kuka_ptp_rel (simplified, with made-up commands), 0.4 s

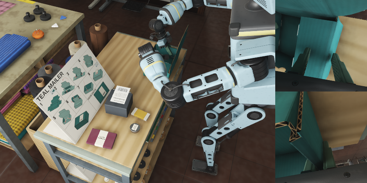R joints 93 29 -101 79 108 -90 52, 418 -168 864, -53 5 -85, -8 -100 0, 9. L joints 78 27 -72 89 88 -79 -131, 461 46 907, -19 -42 -89, 7 90 -44, 46. Torso joints 480. Base. Camera 256 1084 1895, 20 -63 -75, -96 -29 0

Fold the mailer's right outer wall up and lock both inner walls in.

R: GRIP(0.0)
L: PTP_REL {A1 4.90, A2 -7.67, A3 -5.39, A4 -6.93, A5 -2.18, A6 -10.13, A7 5.17}
L: GRIP(48.9)
